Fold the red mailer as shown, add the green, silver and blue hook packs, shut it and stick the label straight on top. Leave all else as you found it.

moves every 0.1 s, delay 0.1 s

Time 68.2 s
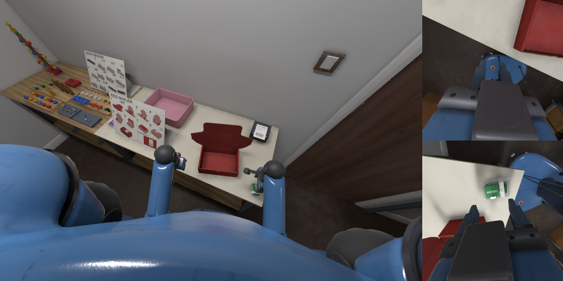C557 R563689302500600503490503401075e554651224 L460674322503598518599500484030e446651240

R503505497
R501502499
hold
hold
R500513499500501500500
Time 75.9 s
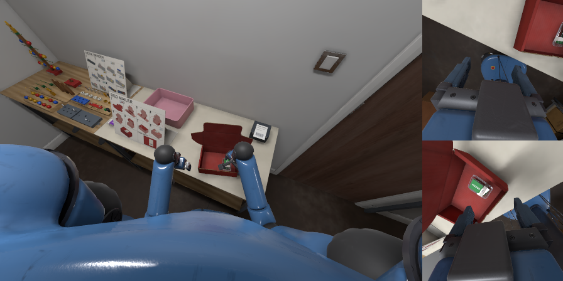C557 R532676323499599516568513428091e553652246 L460674322503598518599500484094e446651240

R512493468504456492500
R510495475502466494500
R506497485501479496500
R502499494500491498500
hold
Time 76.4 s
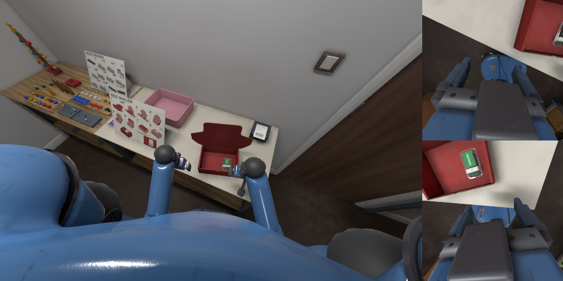C557 R537674309498598520599506484091e558652229 L460674322503598518599500484094e446651240

R500500501
hold
B500501500
B500503499
B500507498
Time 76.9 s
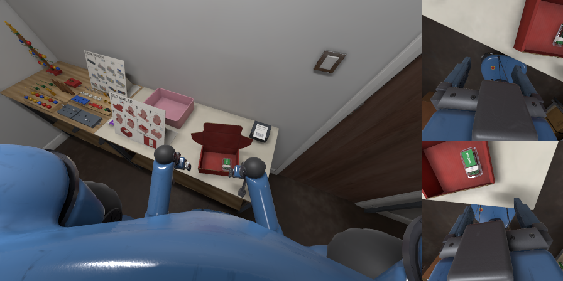C557 R537674309498598520599506484091e557652229 L460674322503598518599500484094e446651240

B501510498
B501514498
B501517497
B501521495
B501524495
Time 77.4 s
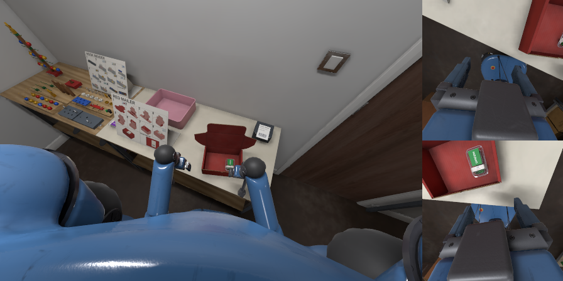C557 R537674309498598520599506484091e559652229 L460674322503598518599500484094e447651240

B501527494
B501529494
B502532493
B502536492
B502539492
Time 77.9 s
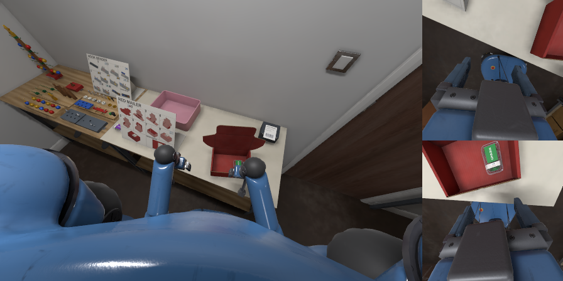C557 R537674309498598520599506484091e559652229 L460674322503598518599500484094e448651240

B502541492
B503544491
B503547490
B503549489
B503550489
